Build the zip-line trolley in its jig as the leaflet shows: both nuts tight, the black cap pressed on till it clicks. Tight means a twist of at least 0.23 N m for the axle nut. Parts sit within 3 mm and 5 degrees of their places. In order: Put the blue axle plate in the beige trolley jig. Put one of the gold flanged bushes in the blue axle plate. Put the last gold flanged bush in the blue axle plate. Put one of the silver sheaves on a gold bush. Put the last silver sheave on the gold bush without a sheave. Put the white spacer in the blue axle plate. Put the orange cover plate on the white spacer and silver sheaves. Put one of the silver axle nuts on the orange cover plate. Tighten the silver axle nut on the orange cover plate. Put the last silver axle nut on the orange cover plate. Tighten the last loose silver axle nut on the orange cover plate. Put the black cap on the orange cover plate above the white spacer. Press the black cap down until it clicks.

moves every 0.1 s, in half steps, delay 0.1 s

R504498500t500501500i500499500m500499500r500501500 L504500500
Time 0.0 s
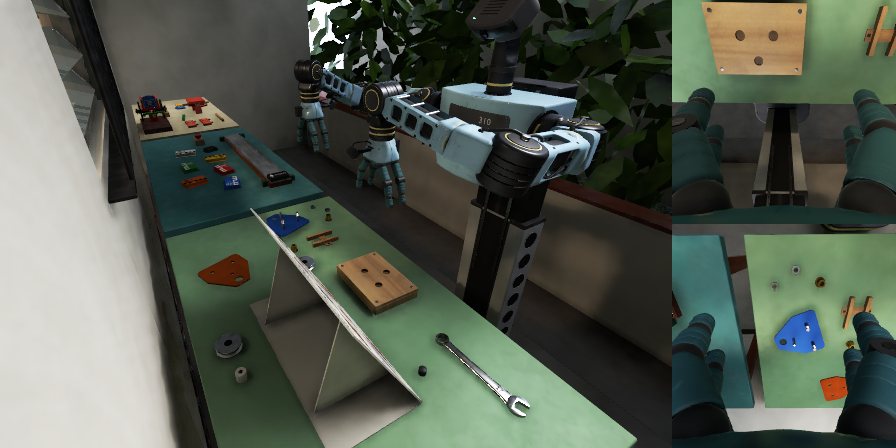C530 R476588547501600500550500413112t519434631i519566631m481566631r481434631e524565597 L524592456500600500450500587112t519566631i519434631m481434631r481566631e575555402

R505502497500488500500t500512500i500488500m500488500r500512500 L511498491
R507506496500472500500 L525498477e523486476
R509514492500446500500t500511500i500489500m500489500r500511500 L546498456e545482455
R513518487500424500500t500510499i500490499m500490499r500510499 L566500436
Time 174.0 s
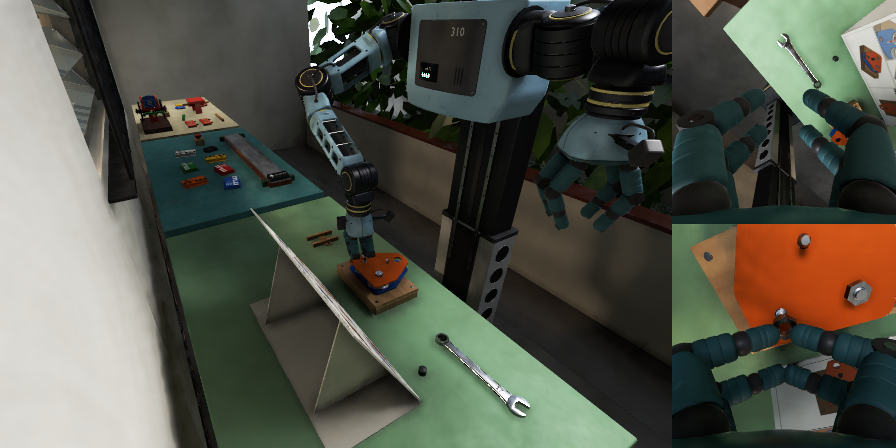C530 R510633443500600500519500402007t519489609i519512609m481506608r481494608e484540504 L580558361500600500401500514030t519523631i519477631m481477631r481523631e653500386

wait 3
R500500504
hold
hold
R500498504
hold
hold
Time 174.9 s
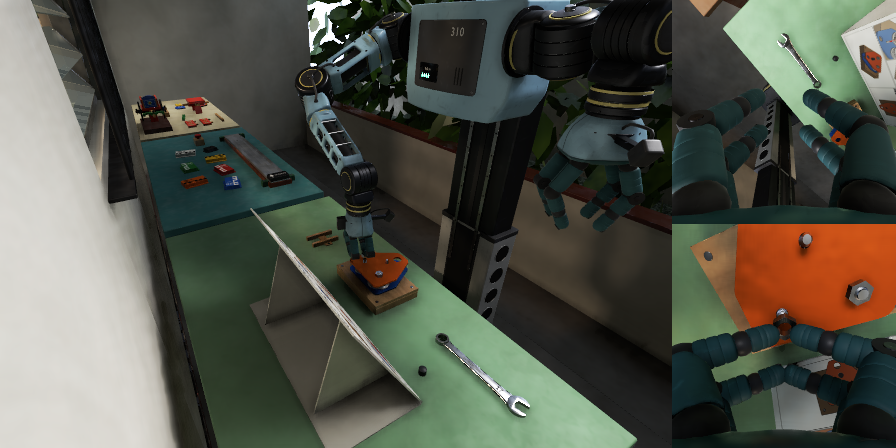C530 R510633443500600500519500402007t519489609i519512609m481506608r481494608e484540504 L580558361500600500401500514030t519523631i519477631m481477631r481523631e653500386

hold
R499502503499500498500
R500506504495500496500
R500510504
R500510504
R499512503
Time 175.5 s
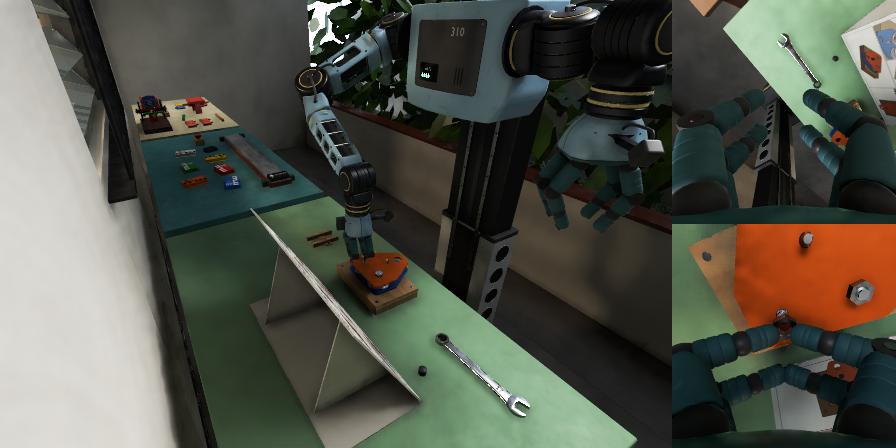C530 R510634444502600498519498402007t519489609i519512609m481506608r481494608e483540505 L580558361500600500401500514030t519523631i519477631m481477631r481523631e653500386

R499512503
R501512502
R501510502
R499508503
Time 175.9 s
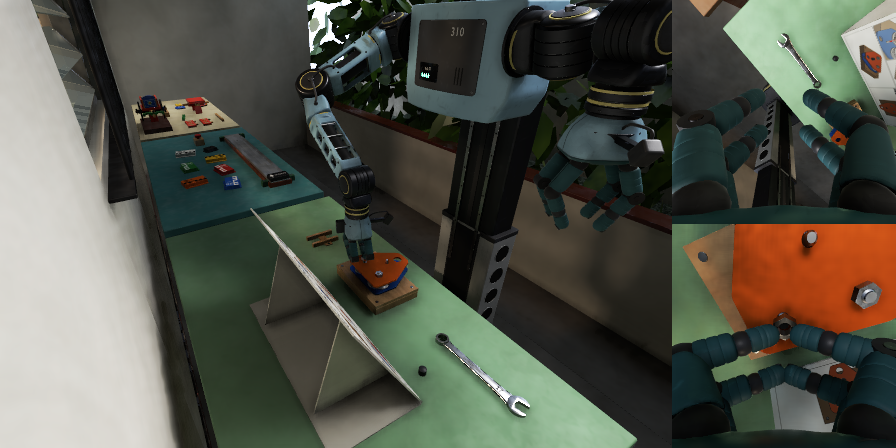C530 R510636444502600498519498402007t519489609i519512609m481506608r481494608e484541505 L580558361500600500401500514030t519523631i519477631m481477631r481523631e653500386

R499504503
hold
hold
R500502504499514498500t500507495i500489491m500493494r500507494
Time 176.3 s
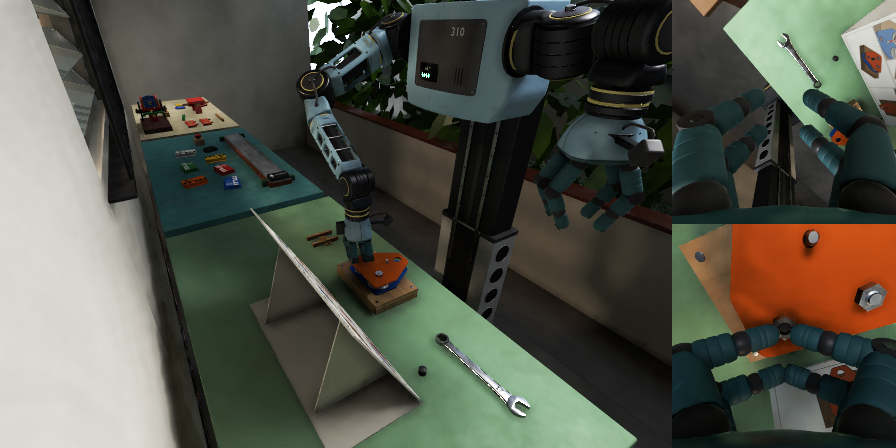C530 R510637444502600498519498402007t519489609i519512609m481506608r481494608e484542505 L580558361500600500401500514030t519523631i519477631m481477631r481523631e653500386

R500502507499528498500t500509494i500486489m500491492r500509492
R500502512500550500500
R501502513500572500500
R505502518500600500500
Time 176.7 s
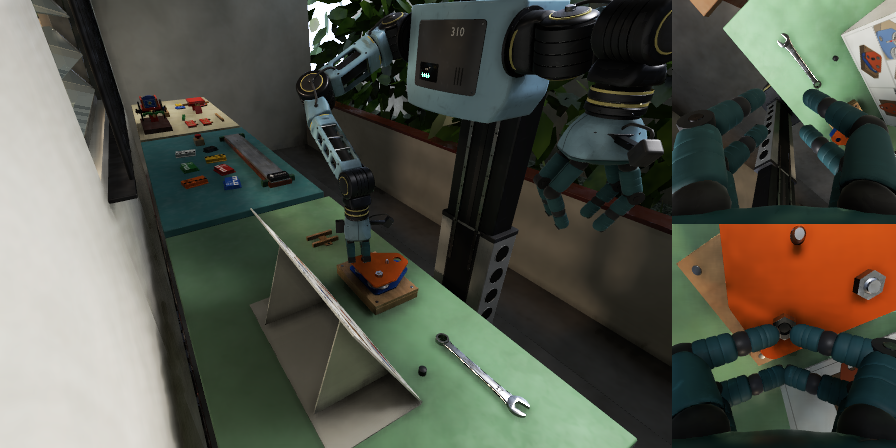C530 R510637445502600497500497400007t519489609i519512609m481506607r481495607e484542506 L580558361500600500401500514030t519523631i519477631m481477631r481523631e653500386

R509502521500626500500
R512502523500642500500
R519502521500648500500
R521502518500650500500e525548531
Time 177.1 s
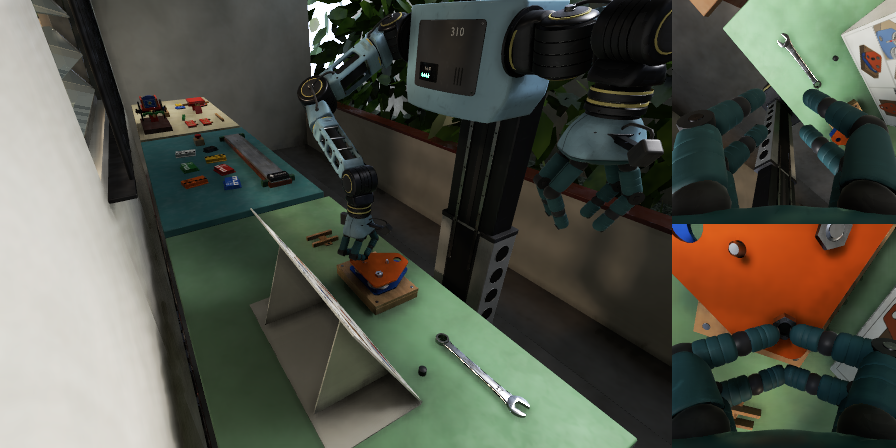C530 R511637448500600497434498425007t519489609i519512609m481506607r481495607e485546511 L580558361500600500401500514030t519523631i519477631m481477631r481523631e653500386

R525502513500650500500
R526502507500650500500
R525502503500650500500
R524502497500652500500
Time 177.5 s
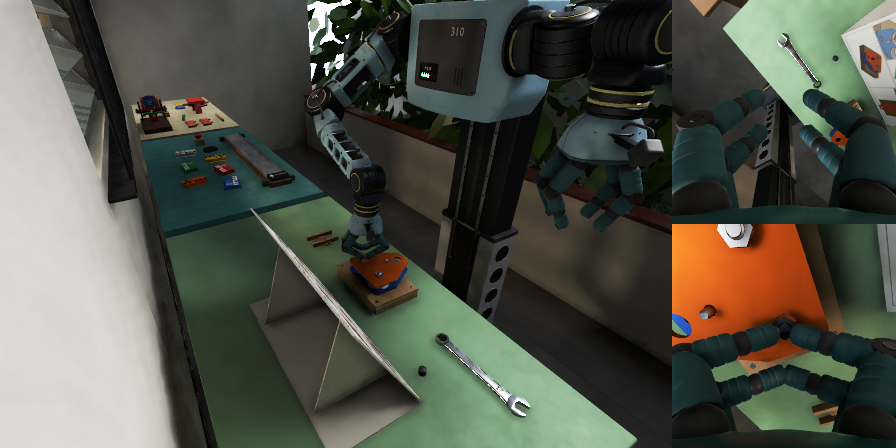C530 R515637449497600498400497502007t519489609i519512609m481506607r481495607e489554516 L580558361500600500401500514030t519523631i519477631m481477631r481523631e653500386

R523502492500652500500
R520502487500650500500
R515502483500650500500
R511502481500650500500e556540495
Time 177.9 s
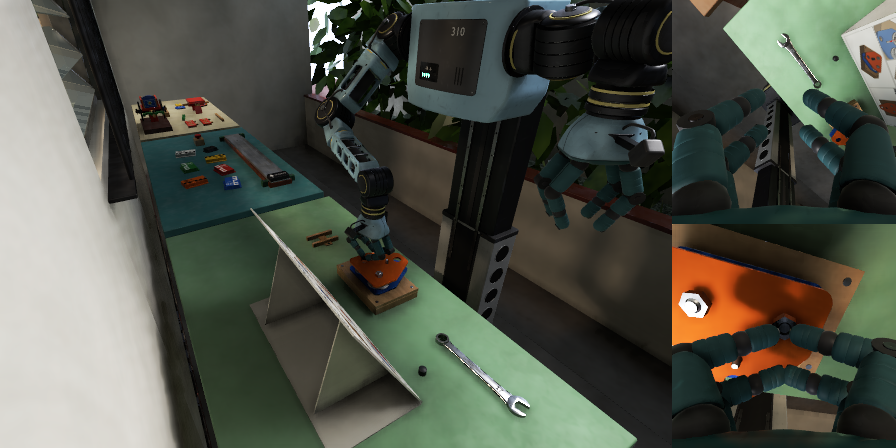C530 R519637447497600501438497579006t519489609i519512609m481506607r481495607e496561517 L580558361500600500401500514030t519523631i519477631m481477631r481523631e653500386

R506502480500650500500e558538494
R500502478500650500500e543526489
R496502479500650500500e528514484
R490502480498650501500e516506485
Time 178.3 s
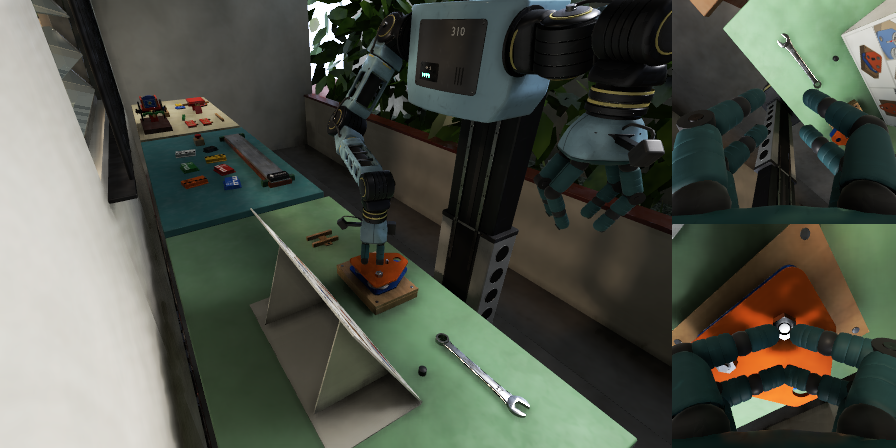C530 R520637443499600504521497598006t519489609i519512609m481506607r481495607e505567516 L580558361500600500401500514030t519523631i519477631m481477631r481523631e652500386

R486502485498650501500e510502489
R481502489498648501500e507502493
R478502492499648498500e502500496
R477502498499650498500e500502504
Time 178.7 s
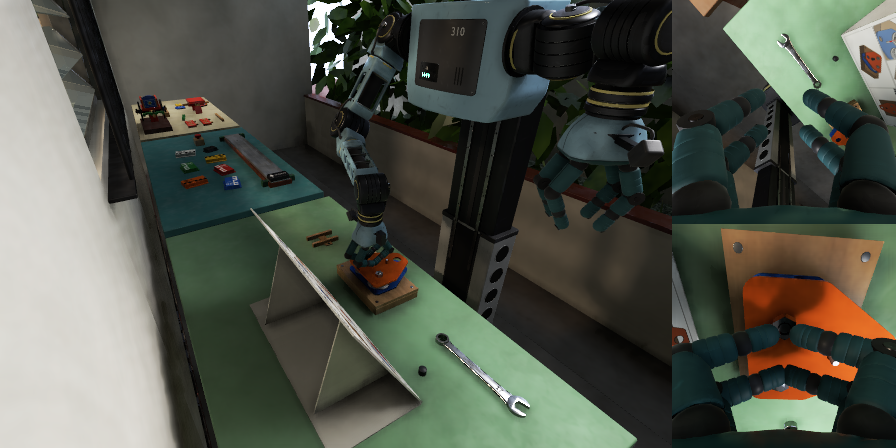C530 R517637440501600503589497546007t519489609i519512609m481506607r481495607e507568513 L580558361500600500401500514030t519523631i519477631m481477631r481523631e652500386

R476502503497650499500e501504509
R477502508498650501500e498504516
R478502514500650500500e506508520
R481502519500650500500
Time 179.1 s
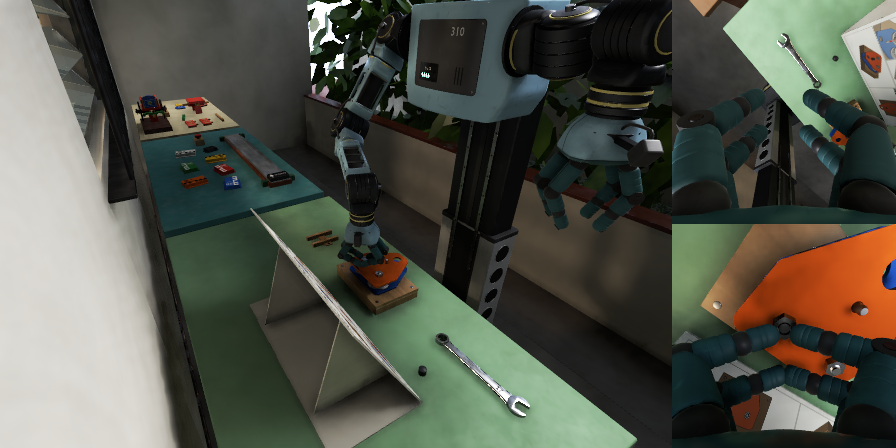C530 R513638440503600501592497461006t519489609i519512609m481506607r481495607e507568515 L580558361500600500401500514030t519523631i519477631m481477631r481523631e653500386

R485502521500642500500
R492502517498600501500
R496502512498554501500
R499502506
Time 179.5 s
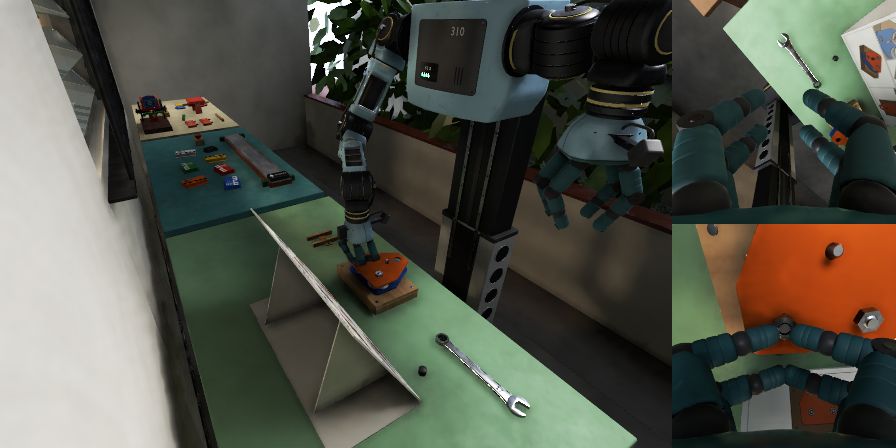C530 R511638442503600498542497409007t519489609i519512609m481506607r481495607e510571519 L580558361500600500401500514030t519523631i519477631m481477631r481523631e653500386

hold
hold
hold
R499500503500500500500
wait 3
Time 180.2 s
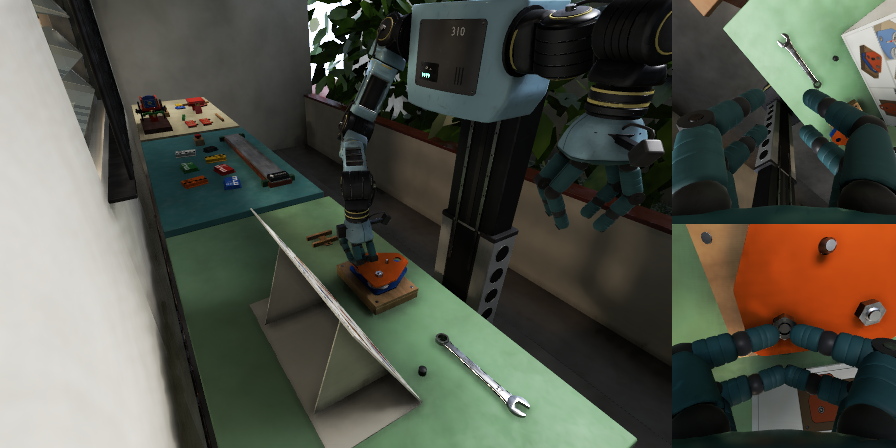C530 R510638443503600498537497407007t519489609i519512609m481506607r481495607e511572520 L580558361500600500401500514030t519523631i519477631m481477631r481523631e652500386

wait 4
Rt500506496i500490492m500494495r500506495
R501500502t500502499i500497498m500498499r500502499
R501502502500498500500t500499500i500501500m500501500r500499500
Rt500496500i500504500m500503500r500497500
Rt500494500i500506500m500506500r500494500
R501500502t500491500i500509500m500509501r500490501
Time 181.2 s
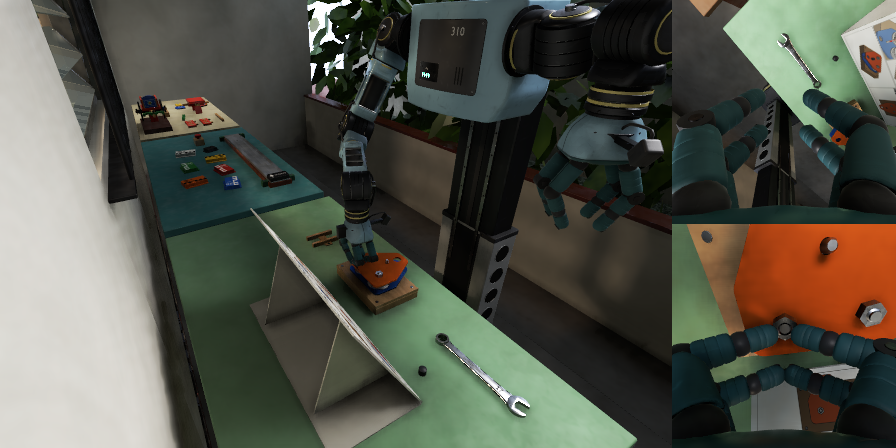C530 R510638443503600498538497408010t519487609i519514609m481508607r481493607e511572519 L580558361500600500401500514030t519523631i519477631m481477631r481523631e652500386

Rt500495500i500504500m500509501r500491501
Rt500498500i500501500r500493501
R501498502500494500500
R502498499500476500500t500501500m500502501r500498501
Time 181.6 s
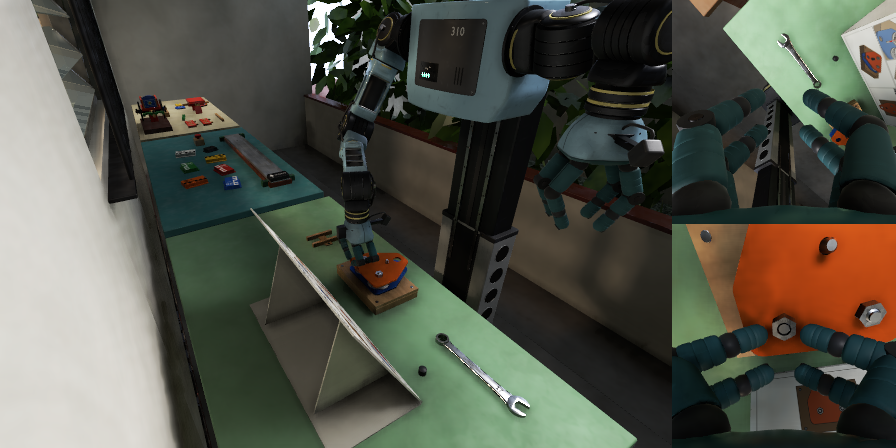C530 R510638443503600498538497408022t519481609i519519609m481517608r481483608e511572519 L580558361500600500401500514030t519523631i519477631m481477631r481523631e653500386

R506498494500450500500
R511498491500414500500
R514500489500386500500
R517500489500368500500
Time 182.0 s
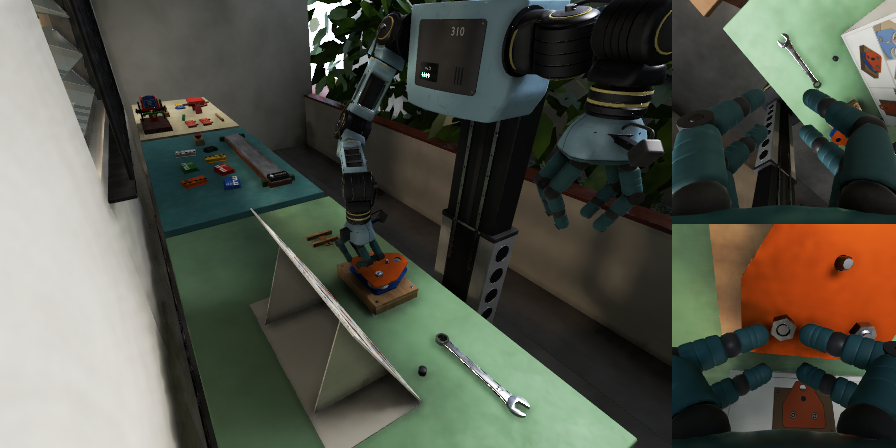C530 R512638441503600499567498426020t519482609i519518609m481518609r481482609e509570518 L580558361500600500401500514030t519523631i519477631m481477631r481523631e653500386

R519498493500362500500
R522498498500360500500
R525498503500360500500
R523498506500360500500
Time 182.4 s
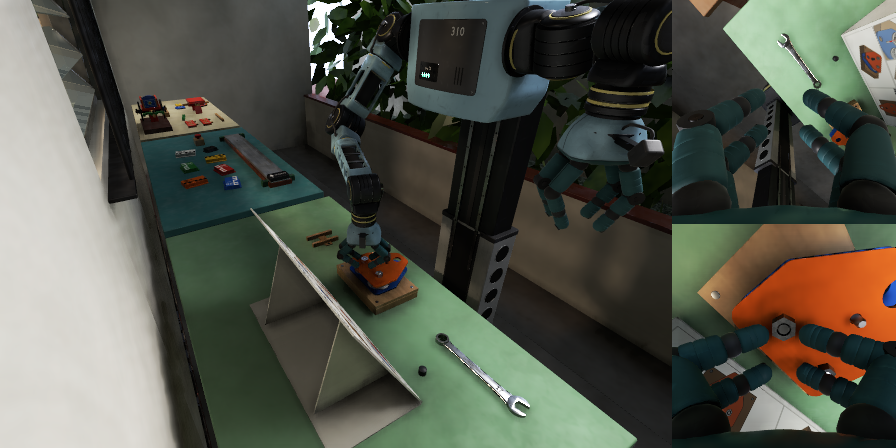C530 R515638440502600502600498497020t519482609i519518609m481518609r481482609e504566513 L580558361500600500401500514030t519523631i519477631m481477631r481523631e653500386

R522498512500360500500
R520498516500360500500
R517500520502358499500
R514500522502358499500
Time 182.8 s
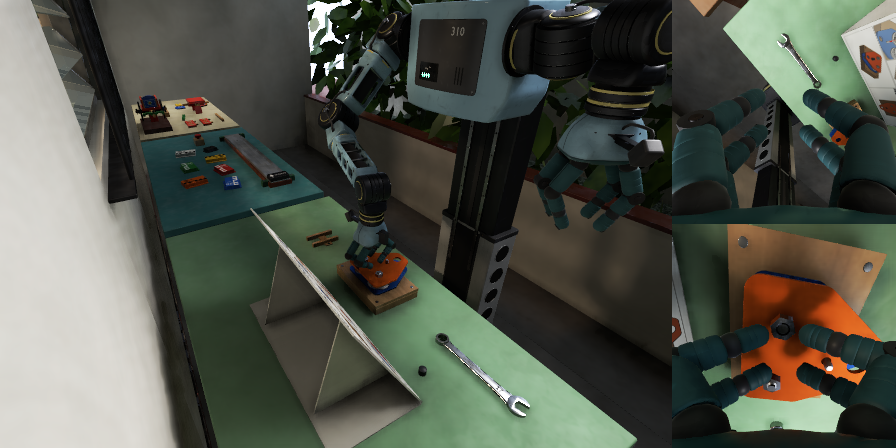C530 R519638441500600503570498572020t519482609i519518609m481518609r481482609e499562511 L580558361500600500401500514030t519523631i519477631m481477631r481523631e653500386

R508500523500360500500
R505498526500360500500
R498498527500360500500
R493498526500360500500
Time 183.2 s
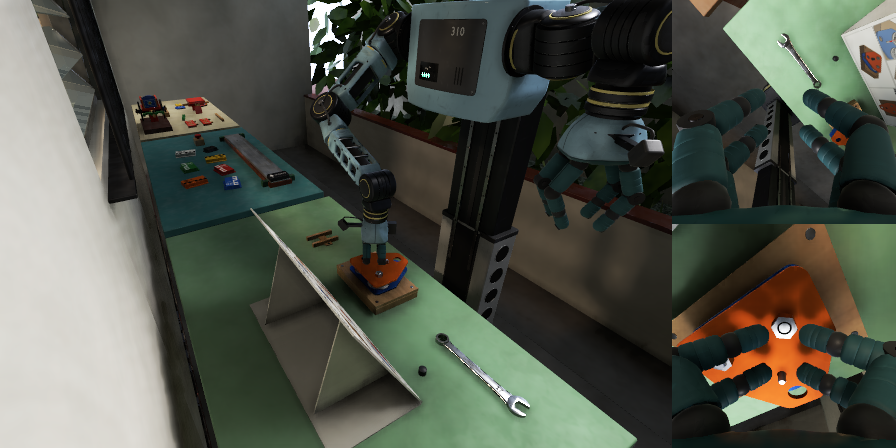C530 R520638445498600502494498600020t519482609i519518609m481518609r481482609e494557510 L580558361500600500401500514030t519523631i519477631m481477631r481523631e653500386

R489500524502360499500
R485500521503360501500
R483500518501360502500
R480498513500360500500
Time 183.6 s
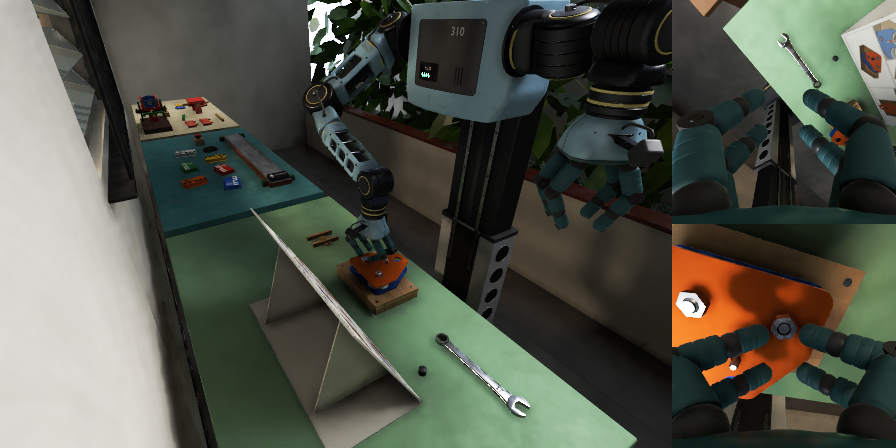C530 R518638448496600501423497563020t519482609i519518609m481518609r481482609e488550509 L580558361500600500401500514030t519523631i519477631m481477631r481523631e653500386

R479498511500360500500
R477498505500360500500
R478500500500358500500
R480500494502358499500
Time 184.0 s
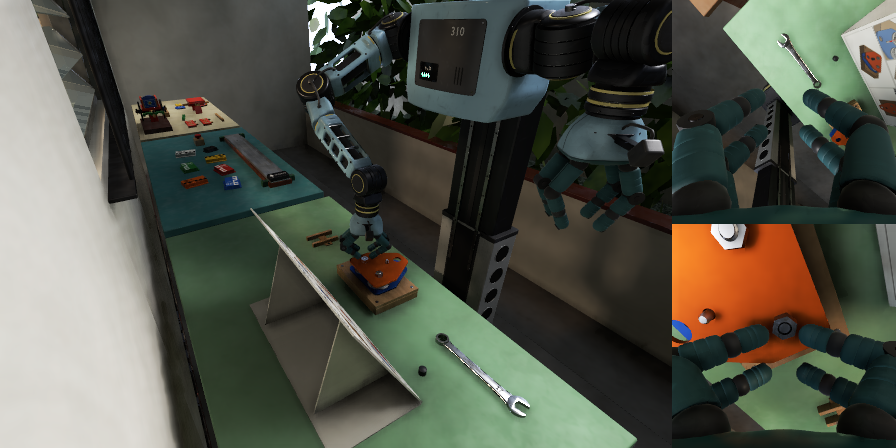C530 R514638449497600497401497486020t519482609i519518609m481518609r481482609e484543507 L580558361500600500401500514030t519523631i519477631m481477631r481523631e653500386

R479498490501360502500
R481498486500360500500
R486500483500360500500
R491500482500358500500
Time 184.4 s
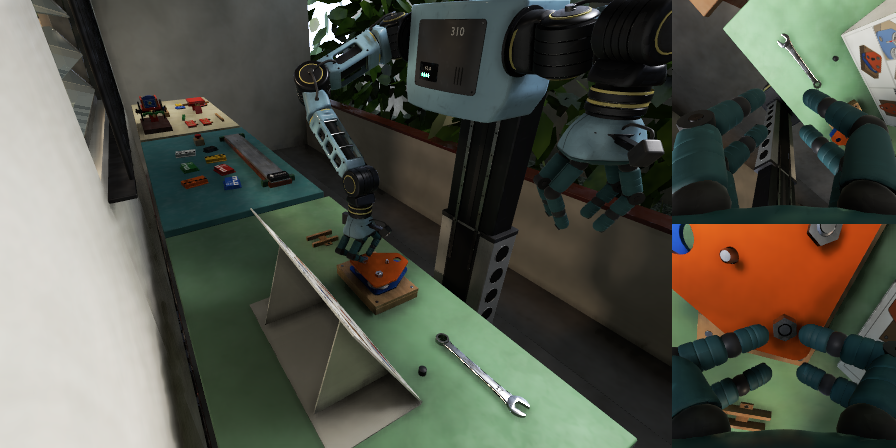C530 R511638447500600497444497417020t519482609i519518609m481518609r481482609e483536503 L580558361500600500401500514030t519523631i519477631m481477631r481523631e653500386

R495500482500370500500
R499498487500410500500
R501498494500452500500
hold
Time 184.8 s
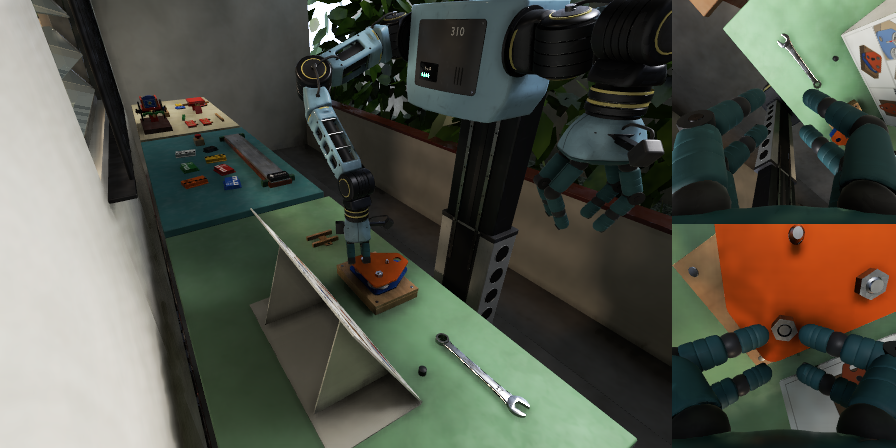C530 R510638444502600497507497400020t519482609i519518609m481518609r481482609e484533498 L580558361500600500401500514030t519523631i519477631m481477631r481523631e653500386

hold
hold
Rt500501500i500499500m500499500r500501500
Rt500505500i500495500m500495500r500505500
hold
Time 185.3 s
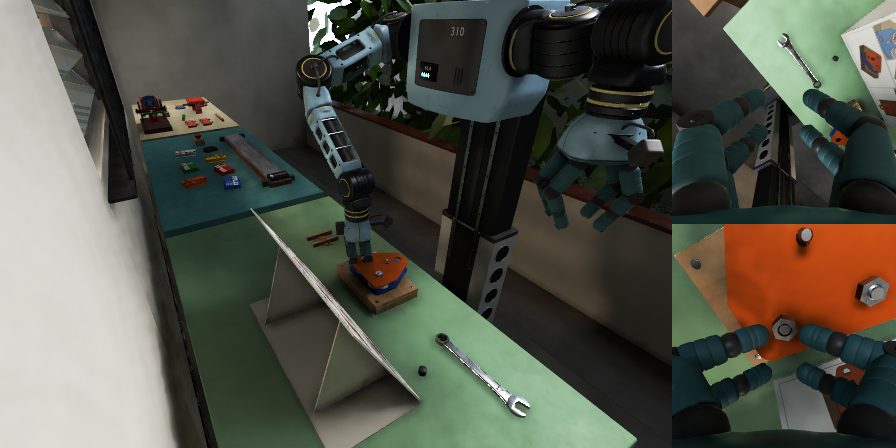C530 R510638444502600497512497401019t519483609i519518609m481518609r481482609e484532497 L580558361500600500401500514030t519523631i519477631m481477631r481523631e653500386

Rt500505500i500495500m500495500r500505500
Rt500505500i500495500m500495500r500505500
Rt500505500i500495500m500495500r500505500
Rt500499500i500501500m500495500r500505500
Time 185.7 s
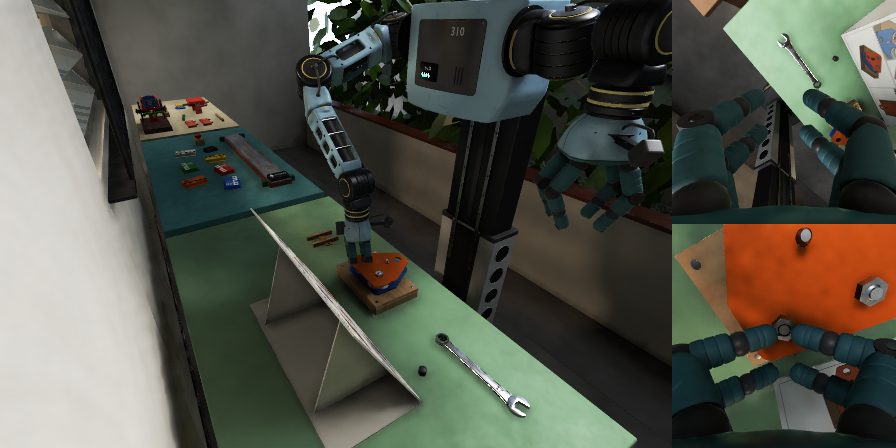C530 R510638444502600497512497401009t519488610i519513610m481512609r481488609e484532497 L580558361500600500401500514030t519523631i519477631m481477631r481523631e653500386

R499502503t500499499i500500499m500495500r500505500
Rm500495500r500505500
Rt500503499i500496498m500498498r500502498
Rt500504498i500495497m500498497r500502497
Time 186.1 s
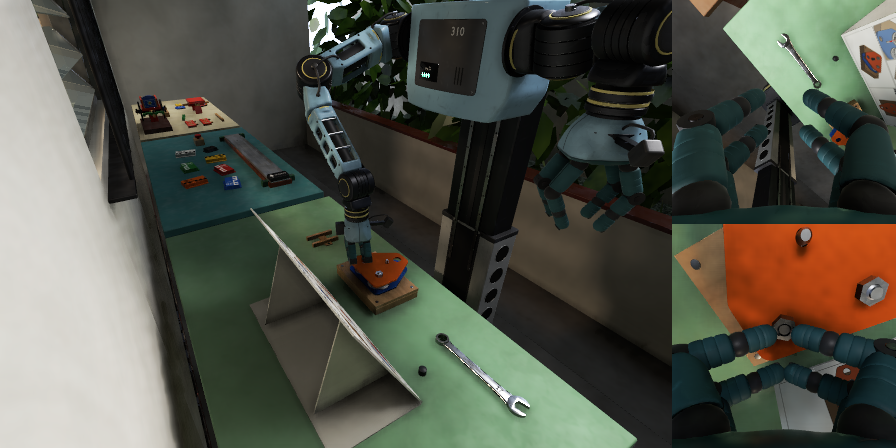C530 R510638444502600497512497401009t519488609i519513609m481507610r481493610e484532497 L580558361500600500401500514030t519523631i519477631m481477631r481523631e653500386

R502500506500514500500
R501500509500536500500t500504498i500494497m500497497r500503497
R503500515500570500500i500493496
R503500519500602500500t500505497m500497497
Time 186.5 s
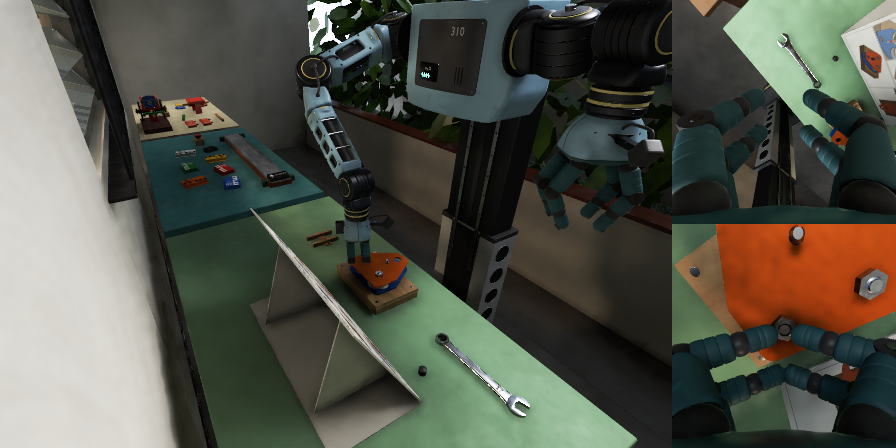C530 R510638444502600497499497400008t519488609i519513609m481506608r481494607e483533498 L580558361500600500401500514030t519523631i519477631m481477631r481523631e653500386

R508500523500624500500i500492495m500496497r500504497
R512500523500634500500
R516502521500638500500t500506496i500490494m500495497r500505497
R520502516500638500500
